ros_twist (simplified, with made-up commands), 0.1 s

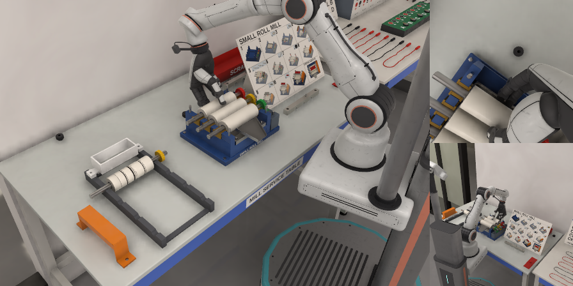R 563 17 907, -80 20 -57, 55 -15 -82, 43, tips 22 37 176, 34 101 178, 9 102 178, -15 61 79, -31 59 72. Base. Camera -81 1126 1762, 40 -67 -63, -86 -51 0

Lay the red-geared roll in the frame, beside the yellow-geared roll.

twist: {linear: {x: -0.001, y: 0.000, z: -0.003}, angular: {x: 0.00, y: 0.00, z: 0.00}}
gripper: {position: 0.031}
thumb: {thumb_x: -0.006, thumb_y: -0.066, thumb_z: 0.015}
index: {index_x: 0.005, index_y: 0.055, index_z: 0.010}
middle: {middle_x: 0.005, middle_y: 0.051, middle_z: 0.015}
ring: {ring_x: 0.000, ring_y: 0.000, ring_z: 0.000}
little: {little_x: 0.000, little_y: 0.000, little_z: 0.000}
cmd_vel: {linear: {x: 0.000, y: 0.000}, angular: {z: 0.00}}
